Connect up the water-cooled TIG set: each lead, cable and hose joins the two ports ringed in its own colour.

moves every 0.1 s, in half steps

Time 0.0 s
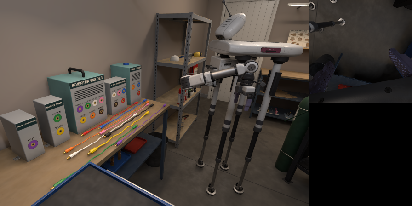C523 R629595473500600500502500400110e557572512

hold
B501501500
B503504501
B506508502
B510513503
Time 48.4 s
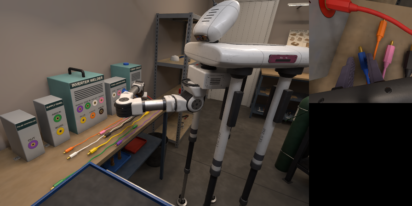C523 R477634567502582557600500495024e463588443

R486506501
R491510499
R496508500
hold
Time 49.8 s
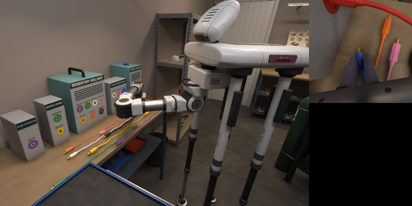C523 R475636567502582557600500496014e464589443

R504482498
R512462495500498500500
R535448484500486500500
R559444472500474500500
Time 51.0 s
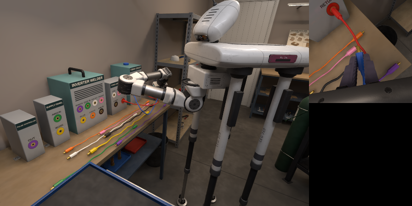C523 R505611561469582549585500553014e464564463

R440472566500460500500
R427470564500460500500
R424470562500460500500
R425470560500462500500
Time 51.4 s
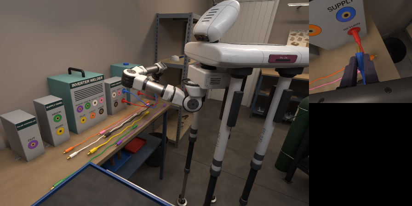C523 R489604577456582536563500578014e467559476

R439476548500470500500
R457484533500480500500
R476492516
R491496504501498503500
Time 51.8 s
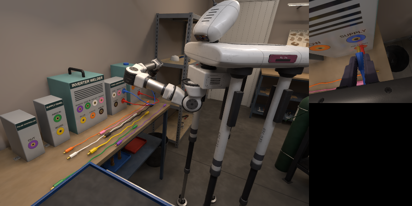C523 R481601583452582530553500585014e469557483

hold
R500500500500500500500
hold
R492500505
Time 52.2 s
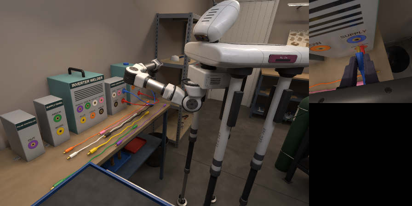C523 R481601583451582530553500585014e469557483

R485498510
R482500510
R485500510
R488500509
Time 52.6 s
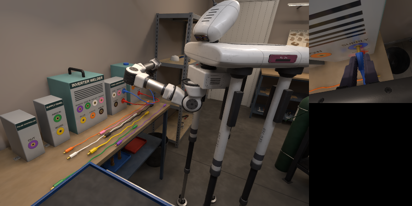C523 R478601585451582530553500585014e469558484

R489500507
hold
hold
R487500506
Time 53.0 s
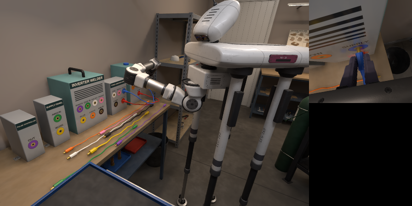C523 R477600585452582530553500585014e469558484

R482500510
R476502513
R476502513
R471502518
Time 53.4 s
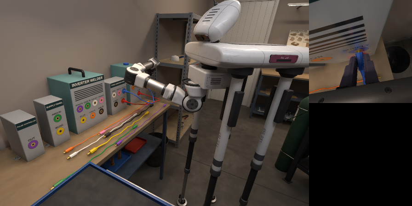C523 R476600586453583529553501585014e469558485

R467502520
R465502519
hold
hold
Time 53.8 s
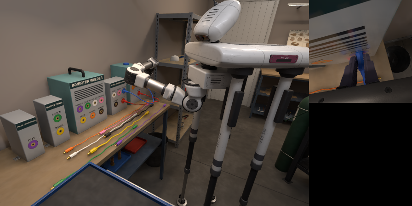C523 R475600587454584528553501585014e469558485

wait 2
R489502507
R500502500
R504502498
hold
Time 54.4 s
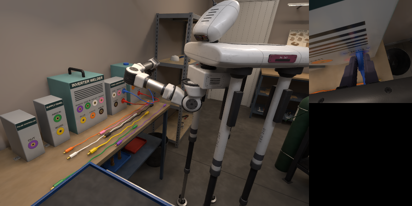C523 R475600587451582530552500585014e469558485

hold
R500500500500500500500
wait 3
R501500498500500500510
hold
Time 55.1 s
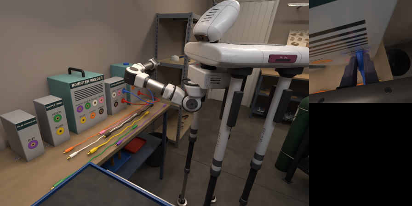C523 R475600587451582530552500585014e469558484

hold
hold
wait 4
R499500502
hold
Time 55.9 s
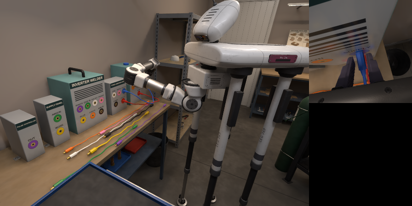C523 R475600587451582530552500585024e469558484

hold
R508484495500500500506
R513468487
R512454461500492500500
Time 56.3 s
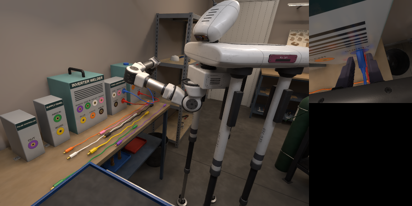C523 R476597586451582530552500585028e469556484

R505452433500484500500
R496454409500476500500
R488462395498472499500
R485470389498468499500
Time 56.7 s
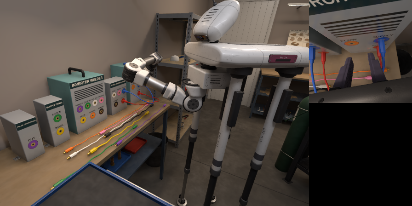C523 R476587568447582523539500592030e469549472

R481478387498468499500
R475490385500468500500e499496420
R470504387500466500500e498504417
R465520391498466499500e500510418
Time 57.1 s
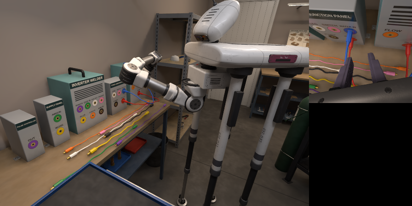C523 R472585547444582512519499598030e469548454

R461530393497468501500e504514419
R460534395497468501500e509514415
R460536395498468499500e525490410
R461536398498470499500e530486411
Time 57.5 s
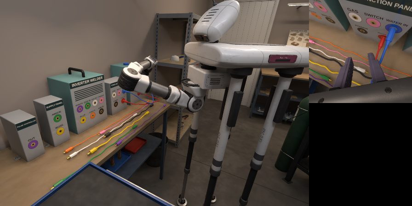C523 R462592521443582496493500600030e472549436

R461534398500470500500
R461536398500470500500
R461536398500470500500
R462536399500470500500
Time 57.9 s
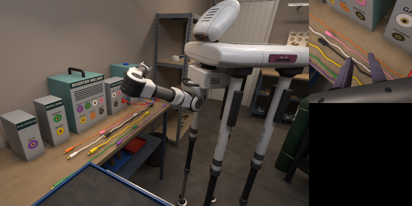C523 R454600499445582484471500596030e478551418

R462534399500468500500
R462534399498468499500
R464534397498470499500
R465532395500470500500e553492443
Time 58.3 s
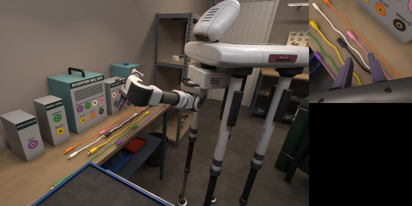C523 R445607477451582471450500587030e486556404

R467532395500470500500e555482451
R469530396499470502500e548498454
R469530396499470502500e540516456
R469530396500470500500
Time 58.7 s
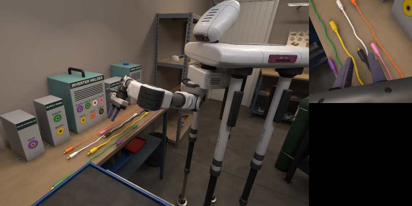C523 R438614455458582461432500573030e497555393

R469528396500470500500
R470530398500472500500
R471528404500472500500
R478522424500478500500
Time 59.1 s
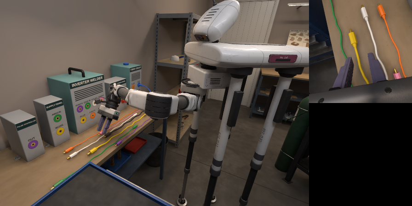C523 R431620433468582453418500557030e503559386

R486514450499486502500
R494508475
R498502492500498500500
hold
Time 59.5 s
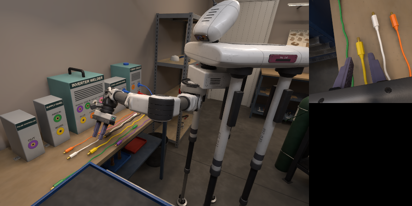C523 R430622426470582451414500551030e505561385

hold
hold
hold
R495508492
R490520482
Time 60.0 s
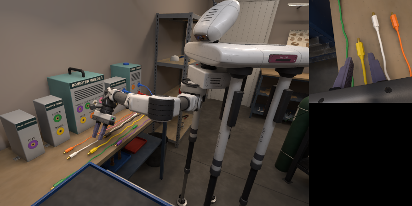C523 R429623424471582451414500551030e505561385

R483532469
R480540463498502499500
R483540469
R491538483
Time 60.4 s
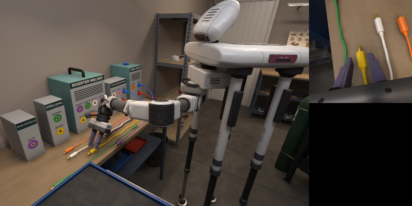C523 R425631418471582451415501552030e506565383

R497530493
R499522497
R500512500
hold
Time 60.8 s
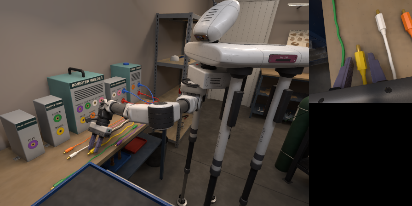C523 R425635417471582451415501552030e505568383

hold
R500500500
R500500500500500500470
hold
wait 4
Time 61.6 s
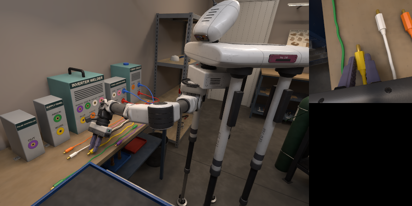C523 R425635418471582451415501552018e505568383

hold
hold
R500482500
R497462501
R486436501502504501500
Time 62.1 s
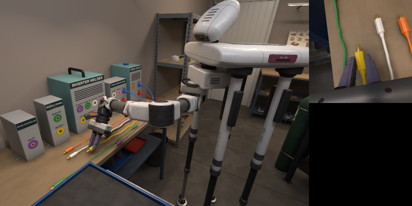C523 R424630418470582451415500552018e506566383

R470416503500506500500
R462404505500508500500
R456400507500510500500
R455400506500512500500
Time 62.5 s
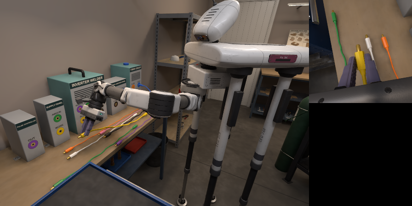C523 R416610419467582453418500558018e505557386

R454400507499512502500
R454400507499510502500
R454400507500510500500
R455400506500512500500
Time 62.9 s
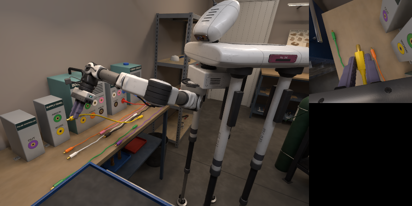C523 R406588420464582456423501564018e502549392

R455400506502512501500
R457404505502510501500e471492529
R459416506499510502500e470502527
R467454504499518502500
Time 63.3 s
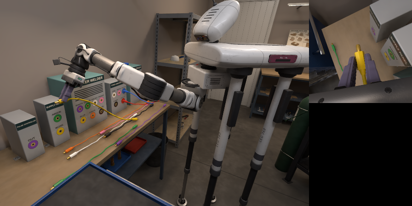C523 R397569422460582459429500571018e496546398

R476488505499526502500
R489526503500534500500
R496550502500536500500
R499562502500538500500
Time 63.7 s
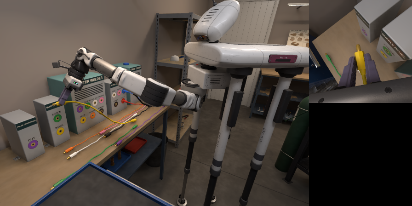C523 R395576422451582470448500586018e499550394

R500562504502538501500
R500562504502538501500
R501564503500538500500
R501564503500538500500
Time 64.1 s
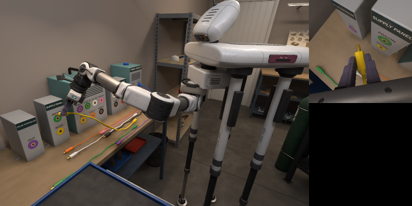C523 R395589423444582485475501597018e504560386

R501562503501538498500
R500562504501538498500
R500562504502538501500
R500564504502538501500
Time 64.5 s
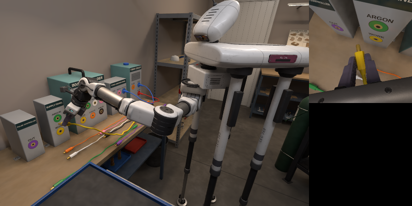C523 R395603424442582502503500600018e508571381

R501562503500538500500
R501562503500538500500
R500558507500538500500
R495548516500538500500
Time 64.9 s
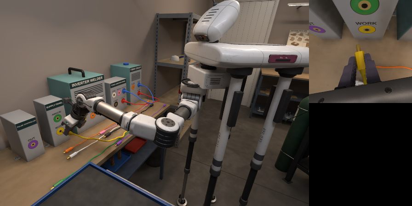C523 R395616425445582518531500595018e510582379

R488536523500536500500
R481520528502532501500
R476506528500526500500
R485500517500516500500
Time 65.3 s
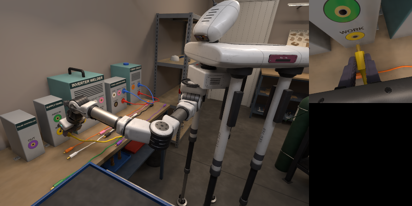C523 R391620431451582529551500586018e505587382

hold
hold
hold
R490500501
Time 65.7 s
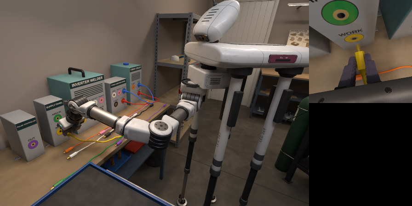C523 R391620431451582530551500586018e505588382

R480500502
R478498506
R483498506
R487498506
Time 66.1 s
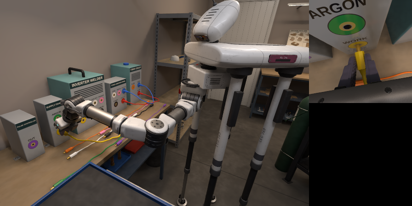C523 R387619432451582530551500586018e501587385

R489500507
hold
hold
hold
R491500504
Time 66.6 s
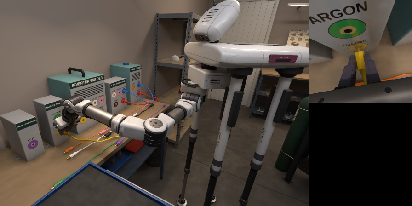C523 R386619432451582530552500586018e500587385

R486500508
R482500510
R483500509
R479500511
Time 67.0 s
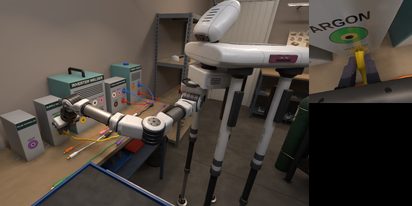C523 R384619433453583529552499586018e498586387

R476500513
R475502515
R476500513
R473500514
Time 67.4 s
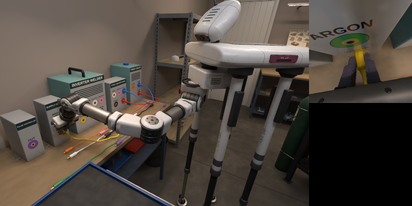C523 R384619434454584529552499586018e496586388

hold
hold
R488500505
R501500498
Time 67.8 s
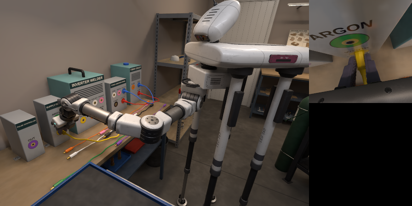C523 R384619434453584529551499586018e496585388

R504500498
hold
hold
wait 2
R503500499500500500510
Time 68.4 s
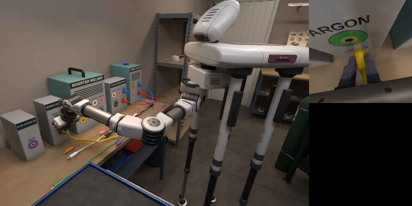C523 R384619434450582529551500586018e498587387

hold
hold
hold
hold
hold
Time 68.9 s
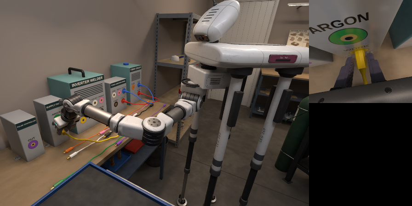C523 R384619434451582529551500586028e498587386

hold
hold
R505484496
R515468495500502500503
R537454504500510500500
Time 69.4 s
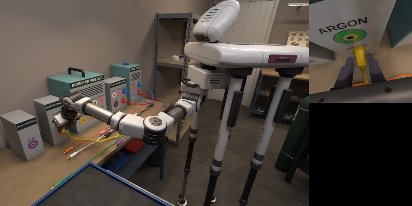C523 R386615433451582530552500585028e499585386

R560452517500522500500
R576460529500530500500
R582468537500536500500
R585476541500540500500
